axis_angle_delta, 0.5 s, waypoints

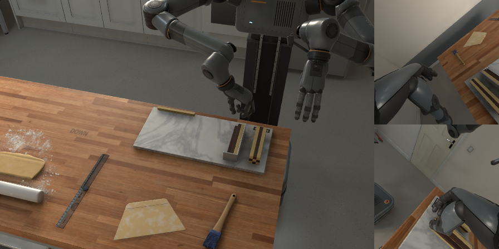R 501 -46 1003, 0 -5 -100, -10 99 -5, 19, tips 17 29 124, 25 65 125, 6 64 124, -13 40 66. L 605 157 1170, 0 0 -100, -100 0 0, 96, tips 17 13 122, 29 -106 123, 6 -107 125, -18 -107 121. Base. Camera 1592 79 1979, -69 -20 -69, -27 96 -2

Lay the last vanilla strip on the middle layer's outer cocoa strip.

right position: -0.5 -6.8 0.3; rotation: 0.00 0.01 -1.00 37.9; gripper: 1.9; thumb: 0.0 0.0 0.0; index: 0.0 0.0 0.0; middle: 0.0 0.0 0.0; ring: 0.0 0.0 -0.1
left position: 0.0 -0.2 0.0; rotation: 0.85 -0.53 0.00 0.1
base: 0.0 0.0 0.0
